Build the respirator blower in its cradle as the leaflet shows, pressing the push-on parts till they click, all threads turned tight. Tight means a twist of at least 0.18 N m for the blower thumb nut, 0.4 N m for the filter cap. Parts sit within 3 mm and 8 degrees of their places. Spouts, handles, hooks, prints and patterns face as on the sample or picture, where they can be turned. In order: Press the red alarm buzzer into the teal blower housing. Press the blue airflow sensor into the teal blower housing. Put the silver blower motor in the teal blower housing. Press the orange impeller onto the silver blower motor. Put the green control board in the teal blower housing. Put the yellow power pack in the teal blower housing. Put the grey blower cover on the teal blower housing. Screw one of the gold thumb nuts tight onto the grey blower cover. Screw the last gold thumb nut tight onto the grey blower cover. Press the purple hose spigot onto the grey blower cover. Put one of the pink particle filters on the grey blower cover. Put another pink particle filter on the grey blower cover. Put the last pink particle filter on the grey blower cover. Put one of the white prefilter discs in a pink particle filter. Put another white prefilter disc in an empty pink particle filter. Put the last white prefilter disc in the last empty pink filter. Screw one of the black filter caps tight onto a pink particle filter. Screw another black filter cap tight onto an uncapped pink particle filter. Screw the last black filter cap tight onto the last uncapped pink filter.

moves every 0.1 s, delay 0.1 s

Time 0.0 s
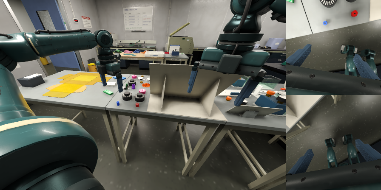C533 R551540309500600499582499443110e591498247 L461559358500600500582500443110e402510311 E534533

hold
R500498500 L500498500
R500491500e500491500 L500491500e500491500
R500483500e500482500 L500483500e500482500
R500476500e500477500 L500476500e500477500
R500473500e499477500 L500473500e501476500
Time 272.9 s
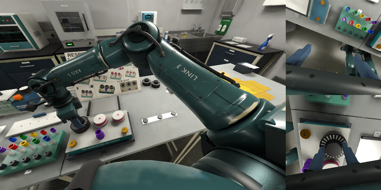C541 R428595310500600500442500581044e500516314 L367556261500600499590500543110e379506187 E474541

R506480504500491500500
R519480514500483500500
R534488523500475499507
R543495530500472499500
R546498532500472500500
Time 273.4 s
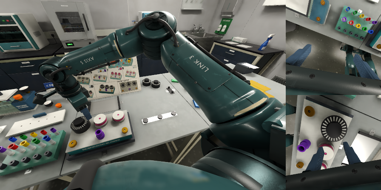C541 R441587319500600500418500557051e513511321 L367556261500600499590500543110e378507187 E474541

R546499532500472500500
R546499531500472499500
R546500532500472499500
R546500532500472499500
R547500532500472499500
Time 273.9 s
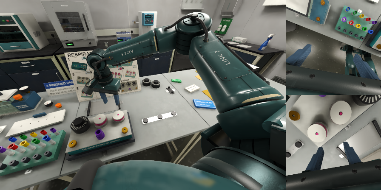C541 R466587336500600500400500508051e539513331 L367556261500600500590500543110e378507187 E474541

R546499532501472499500e542503504
R546499532501472499500e542503501
R546499532500472499500e540507500
R547500532500472499500e538510499
R546500532500472499500e536508496
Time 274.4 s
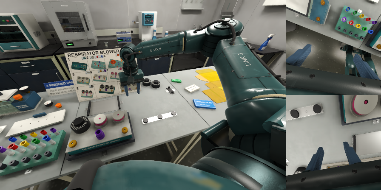C541 R491586353501600500410501457051e561516331 L367556261500600500590500543110e378507187 E474541

R546499532500472499500
R546499532501472499500
R546499532501472500500
R546499532500472500500
R546499532500472499500
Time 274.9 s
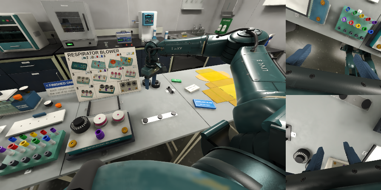C541 R516586371501600501442501418051e578521328 L367556261500600499590500543110e379506187 E474541

R546500532500472499500e516505494
R546500532500472499500
R546499532501471500500
R546501532501471500500
R545503531500472499500
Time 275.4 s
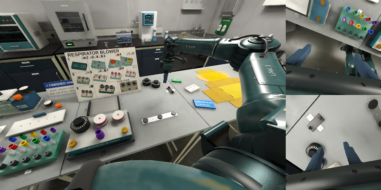C541 R541586388500600501491501400051e584525326 L367556261500600500590500543110e379506187 E474541

R536513525500477499500
R526523519500483499500
R515525511501490499500
R505518504
R500509501
